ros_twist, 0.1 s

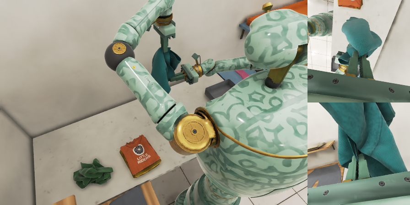R 441 81 1244, 8 100 -1, 100 -8 0, 3. L 464 106 1414, 0 0 -100, 100 1 0, 6. Base. Camera -216 424 1914, 62 -22 -75, -40 -91 -6

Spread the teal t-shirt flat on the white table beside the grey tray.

right_twist: {linear: {x: -0.008, y: -0.057, z: 0.023}, angular: {x: -0.24, y: 0.00, z: -0.01}}
right_gripper: {position: 0.000}
left_twist: {linear: {x: 0.001, y: 0.012, z: -0.009}, angular: {x: 0.00, y: 0.00, z: 0.00}}
left_gripper: {position: 0.007}
cmd_vel: {linear: {x: 0.000, y: 0.000}, angular: {z: 0.00}}
